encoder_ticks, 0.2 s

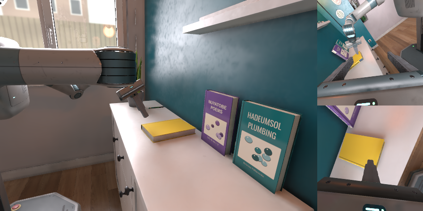R joints 91 22 -93 110 -118 99 165, 644 -94 94, 44 -22 -87, -89 -23 -39, 0. L joints 36 46 3 110 122 -98 115, 488 264 253, -4 -91 -41, -88 22 -41, 128. Torso joints 600. Camera 426 -832 361, 35 90 -27, 93 -36 2
3080,2303,988,3298,709,3175,3930,0,2453,2574,2077,3302,3433,936,3351,128,600

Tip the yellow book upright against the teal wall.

3016,2368,1024,3437,617,3185,4031,0,2452,2573,2077,3301,3432,935,3349,128,601
